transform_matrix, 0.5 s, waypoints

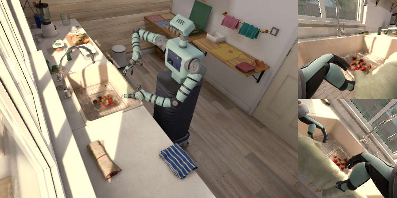R 371 -268 993, 0 0 -100, 100 0 0, 50, tips 13 8 104, 18 70 105, 4 71 105. L 468 -109 892, -15 -70 -70, -97 25 -5, 45, tips 12 -11 105, 18 -68 105, 3 -68 105. Base. Camera 1019 1099 2063, -41 -62 -67, -86 50 6
right matrix: 0.002 1.000 0.005 0.371 1.000 -0.002 -0.002 -0.268 -0.002 0.005 -1.000 0.993; gripper: 0.050; thumb: 0.013 0.008 0.104; index: 0.018 0.070 0.105; middle: 0.004 0.071 0.105
left matrix: -0.208 -0.967 -0.147 0.468 -0.670 0.250 -0.699 -0.109 0.712 -0.046 -0.700 0.892; gripper: 0.045; thumb: 0.012 -0.011 0.105; index: 0.018 -0.068 0.105; middle: 0.003 -0.068 0.105
base: 0.000 0.000 0.000

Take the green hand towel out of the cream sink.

right matrix: 0.000 1.000 0.001 0.372 1.000 0.000 -0.003 -0.267 -0.003 0.001 -1.000 0.993; index: 0.018 0.071 0.105
left matrix: -0.290 -0.953 -0.085 0.469 -0.638 0.259 -0.725 -0.113 0.713 -0.156 -0.683 0.896
